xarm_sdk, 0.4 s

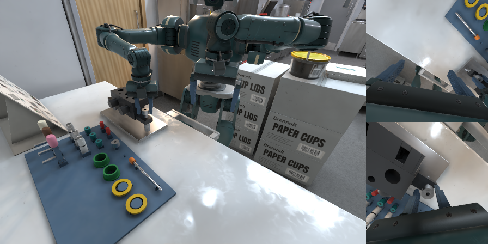R 457 -167 113, 0 -1 -100, -40 91 -1, 37. L 515 110 234, 0 0 -100, 0 -100 0, 110. Base. Camera 1010 191 498, -78 -27 -56, -34 94 2
right.set_servo_cartesian([456.6, -166.6, 112.6, -179.6, 0.1, -156.2])
right.set_gripper_position(289)
left.set_servo_cartesian([514.8, 110.2, 233.7, -180.0, 0.0, 0.0])
left.set_gripper_position(850)
base.move(0.0, 0.0, 0.0)

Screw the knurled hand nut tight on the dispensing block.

right.set_servo_cartesian([456.2, -166.1, 112.4, -179.6, 0.2, -151.0])
right.set_gripper_position(3)
left.set_servo_cartesian([514.8, 110.2, 234.0, -180.0, 0.0, 0.0])
